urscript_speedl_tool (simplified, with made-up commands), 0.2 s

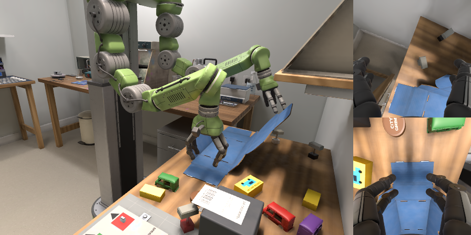R 106 349 590, 3 100 4, -86 1 51, 61, tips 18 -40 147, 18 37 147, -18 38 146, -18 -39 147. L 464 269 906, 39 90 -21, -23 -13 -97, 126, tips 18 88 137, 18 -89 137, -18 -89 137, -18 89 137. Base. Camera 1199, 1 34 94, 100 -3 0

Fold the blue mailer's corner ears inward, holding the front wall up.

right: speedl(in_tool([-0.126, 0.113, -0.106, 0.45, 0.06, -0.02]), a=5)
right: rq_move(165)
right: set_thumb([0.000, 0.026, 0.000])
right: set_index([0.000, -0.031, 0.002])
right: set_middle([0.000, -0.039, -0.001])
right: set_ring([0.000, 0.037, 0.000])
left: speedl(in_tool([-0.115, -0.086, -0.019, 0.25, -0.51, -0.86]), a=5)
left: rq_move(0)
left: set_thumb([0.000, -0.038, 0.023])
left: set_index([0.000, 0.039, 0.025])
left: set_middle([0.000, 0.039, 0.025])
left: set_ring([0.000, -0.034, 0.021])
set_base([0.000, 0.000, 0.00])
